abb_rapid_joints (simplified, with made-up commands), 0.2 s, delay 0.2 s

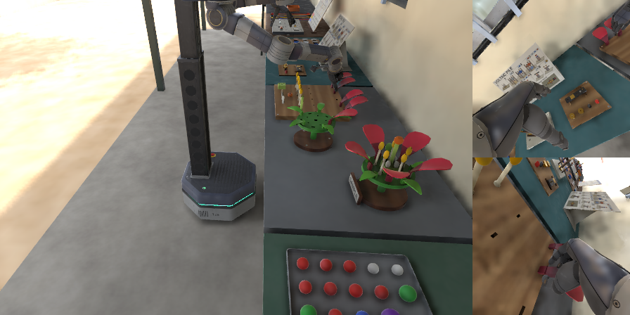R joints 20 69 -88 45 107 -47 -88, 653 -63 895, 36 0 -93, 0 100 0, 15, tips 15 26 124, 15 68 126, 7 43 74, -10 40 66, -21 40 60. L joints -17 99 82 123 -66 -102 -102, 370 372 1111, -1 0 -100, -100 0 1, 96, tips 15 12 123, 21 -106 124, 4 -106 125, -13 -107 122, -28 -104 102. Torso joints 649. Base. Camera 272 -1591 1519, -8 81 -58, 100 9 -2
T_ROB_R: MoveAbsJ [20.2,68.7,-88.0,45.2,107.2,-46.7,-87.7], v10, fine, tool0;
T_ROB_R: g_MoveTo 15.0;
T_ROB_R: Set_thumb [15.0,25.8,124.0];
T_ROB_R: Set_index [15.1,68.1,125.5];
T_ROB_R: Set_middle [6.7,43.5,74.0];
T_ROB_R: Set_ring [-9.6,39.9,65.9];
T_ROB_R: Set_little [-20.9,39.5,59.5];
T_ROB_L: MoveAbsJ [-17.0,98.9,81.5,122.6,-66.2,-101.6,-102.0], v10, fine, tool0;
T_ROB_L: g_MoveTo 96.0;
T_ROB_L: Set_thumb [15.1,12.0,123.1];
T_ROB_L: Set_index [21.1,-105.7,124.2];
T_ROB_L: Set_middle [4.0,-106.2,125.3];
T_ROB_L: Set_ring [-12.5,-106.9,121.5];
T_ROB_L: Set_little [-28.1,-104.4,102.2];
Set_torso [649.0];
Set_base [0.0,0.0,0.0];

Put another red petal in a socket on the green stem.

T_ROB_R: MoveAbsJ [19.7,67.2,-87.4,44.0,106.9,-45.8,-89.5], v30, fine, tool0;
T_ROB_R: g_MoveTo 14.5;
T_ROB_R: Set_thumb [15.0,26.5,124.0];
T_ROB_R: Set_index [14.6,67.2,125.5];
T_ROB_R: Set_middle [6.6,43.7,74.1];
T_ROB_R: Set_ring [-9.7,39.8,65.5];
T_ROB_R: Set_little [-20.6,39.5,59.6];
T_ROB_L: MoveAbsJ [-16.9,98.9,81.6,122.5,-66.2,-101.6,-102.0], v10, fine, tool0;
Set_base [-0.2,-0.2,0.0];
